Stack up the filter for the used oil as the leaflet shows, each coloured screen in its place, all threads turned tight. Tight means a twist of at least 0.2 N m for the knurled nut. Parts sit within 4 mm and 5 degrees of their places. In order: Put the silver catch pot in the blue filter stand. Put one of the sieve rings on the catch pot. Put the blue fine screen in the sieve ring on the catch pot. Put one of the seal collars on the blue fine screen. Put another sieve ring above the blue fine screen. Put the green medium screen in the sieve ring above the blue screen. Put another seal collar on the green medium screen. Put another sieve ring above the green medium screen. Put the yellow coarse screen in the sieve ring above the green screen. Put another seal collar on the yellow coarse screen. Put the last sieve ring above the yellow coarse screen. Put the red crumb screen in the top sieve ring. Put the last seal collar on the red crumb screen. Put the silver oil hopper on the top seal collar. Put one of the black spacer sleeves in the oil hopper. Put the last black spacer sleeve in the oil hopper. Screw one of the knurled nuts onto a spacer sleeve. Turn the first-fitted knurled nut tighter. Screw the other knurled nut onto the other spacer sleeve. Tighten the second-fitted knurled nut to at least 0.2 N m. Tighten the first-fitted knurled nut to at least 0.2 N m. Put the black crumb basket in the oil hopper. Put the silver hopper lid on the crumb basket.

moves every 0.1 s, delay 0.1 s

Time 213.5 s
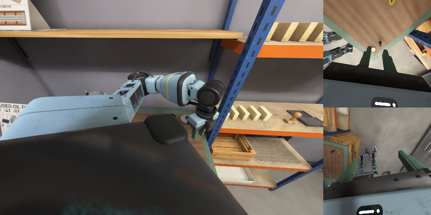C538 R614532212500600500544500410110e589505146 L538599326500600500587500549031e474556366 E564538

L524543488
L513547494
L505544498
L501533500
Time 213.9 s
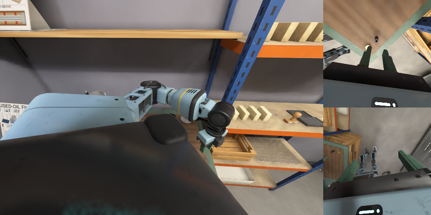C538 R614532212500600500544500410110e589505146 L550619321500600500590500543031e486566363 E564538

L499519501
L499509501
hold
hold
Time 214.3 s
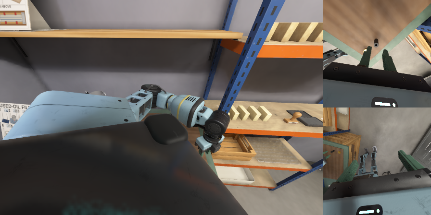C538 R614531212500600500544500410110e589505145 L550627321500600500590499543031e485570362 E564538

hold
L499511499
L499523499499500500500e499506498
L499534499
L499538499
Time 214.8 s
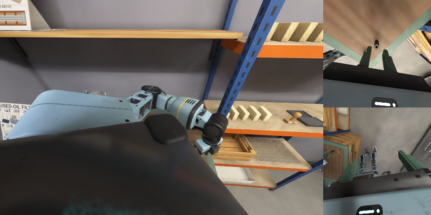C538 R614532212500600500544500410110e589505146 L550630320500600500590500543031e485572361 E564538

L499532499
L500519500500500500500
L500509500
hold
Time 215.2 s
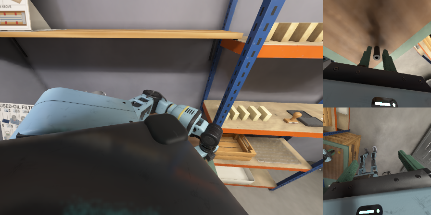C538 R614532212500600500544500410110e589505145 L550645320500600500590500543031e485577360 E564538

hold
L500499500500500500479
hold
hold
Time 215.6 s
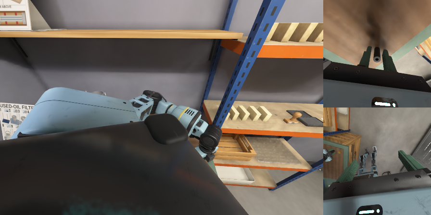C538 R614532212500600500544500410110e589505146 L550646320500600500590500543025e485577359 E564538

hold
L500498500
L499489500500500500494
L497478502
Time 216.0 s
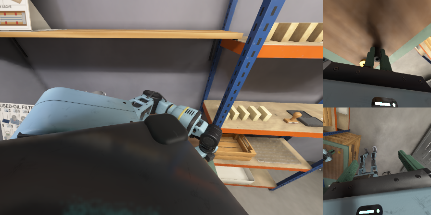C538 R614532212500600500544500410110e589505146 L550646320500600500590500543015e485577360 E564538

L488467507500497500500
L477462513500494500500e475476511
L466466519500491501500
L460471522500489501500
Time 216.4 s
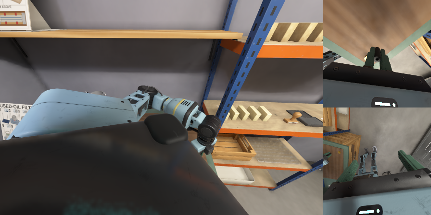C538 R614532212500600500544500410110e589505146 L546634322501600500589500546015e478570363 E564538

L458475522500488501500
L458475523500488500500
L458475523500488500500
L458474523500488501500
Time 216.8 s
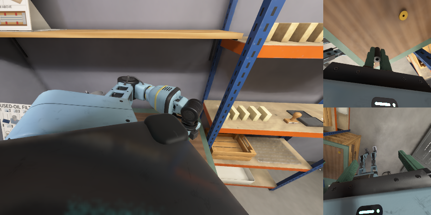C538 R614532212500600500544500410110e589506146 L526620333501600500578500562015e456560365 E564538

L458474524500488501500
L458474524500489501500
L458475523500489501500
L458475523500488501500e451479472
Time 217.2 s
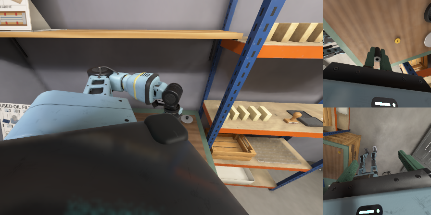C538 R614532212500600500544500410110e589506146 L510610342500600500567500574015e432548359 E564538

L459475523500488500500e455485469
L458475523500488500500
L457477522500488501500
L455479521500489501500
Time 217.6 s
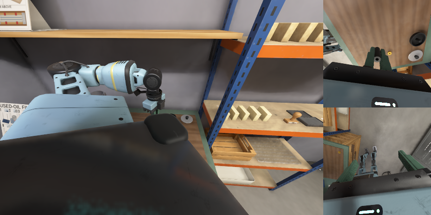C538 R614532212500600501544500410110e589505145 L488597353501600500551500586015e411540345 E564538

L454481520500489501500e469492463
L453483518500488500500e474496463
L450485516500488500500e476496462
L450487514500488501500e480496465
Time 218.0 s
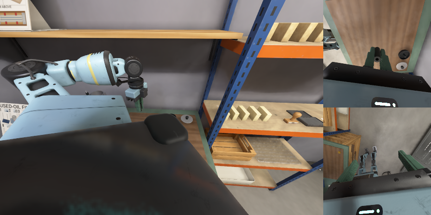C538 R614532212500600500544500410110e589505145 L467588362500600500535500594015e397536328 E564538

L449489512500488501500e483497466
L448492511500489501500e485499467
L447493511501489501500e488499470
L446494511501488501500e491499473
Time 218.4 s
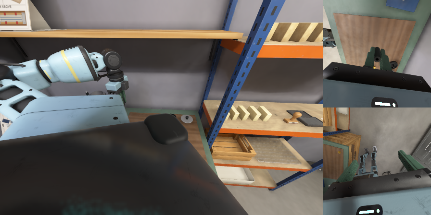C538 R614532212500600500544500410110e589505146 L444583367500600499518501598015e390535313 E564538

L448494514500488500500e494499481
L452495519500489500500e498499492
L459496531500493501500e503499509
L469498541500497501500e508499525
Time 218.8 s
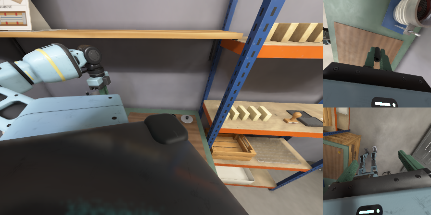C537 R614532212500600500544500410110e589505146 L421580373501600500500500600015e387535305 E564538

L480499547e512499534
L487501545e515500535
L493502533
L497502519
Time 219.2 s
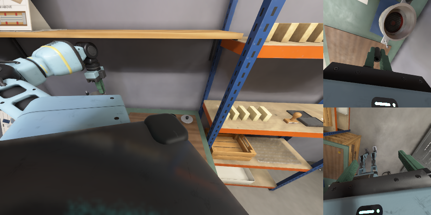C538 R614532212500600500544500410110e589505145 L410580391501600499497501600015e392534317 E564538

L499501508
hold
hold
hold
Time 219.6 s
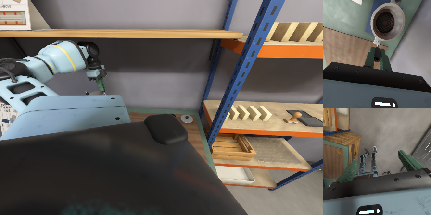C538 R614531212500600500544500410110e589505146 L409580396500600500497500600015e394534321 E564538

hold
L501501501
L501502501
L501504501
L501505501
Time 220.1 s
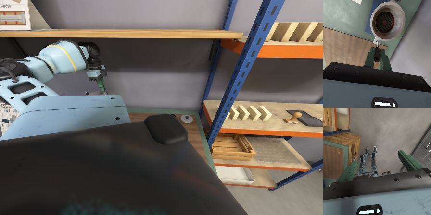C538 R614531212500600500544500410110e589505145 L409581396500600500497500600015e394535321 E564538

L501506500
L500506500
L500505500
L500500500
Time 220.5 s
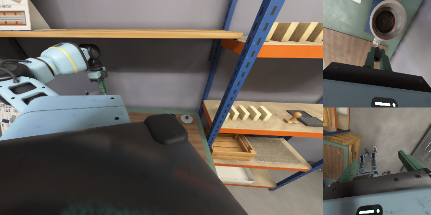C538 R614531212500600500544500410110e589505146 L409583396500600500497500600015e393535322 E564538

hold
hold
hold
hold
hold
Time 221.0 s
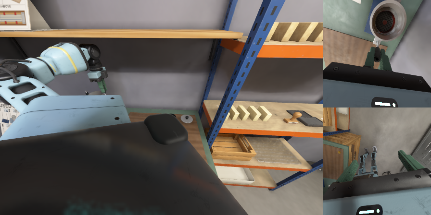C538 R614531212500600500544500410110e589505146 L409583396500600500497500600015e394535322 E564538

hold
L500501500
L499501499
L499502499
hold
L499502499
hold
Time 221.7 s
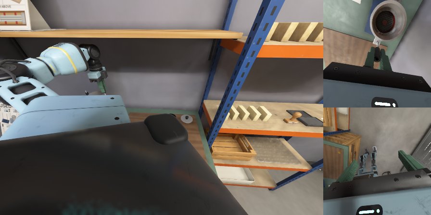C538 R614532212500600500544500410110e588505146 L409583396500600500497500600015e393535321 E564538

hold
L500501500
hold
L500502501
L499502501
hold
L499501500
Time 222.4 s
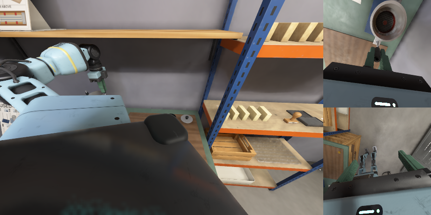C537 R614532212500600500544500410110e589505146 L409583396500600500497500600015e393535322 E564538

L499502500
hold
hold
hold
hold
L499501500
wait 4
L499502500
hold
hold
L499501499
hold
L500502499
L501502500
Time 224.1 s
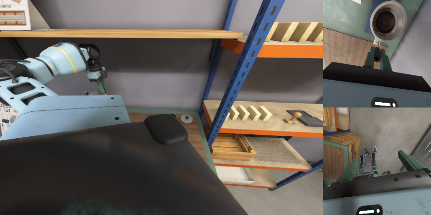C538 R614531212500600500544500410110e589505145 L409583396500600500497500600015e393535321 E564538

hold
L501501501
L500502502
hold
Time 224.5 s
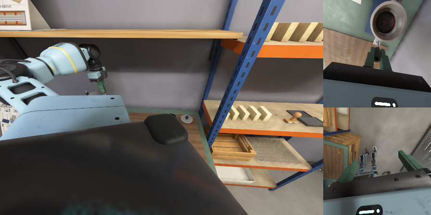C537 R614532212500600500544500410110e589505146 L409583396500600500497500600015e393535321 E564538

L499501501
L499501500
L499502500
L500501499
hold
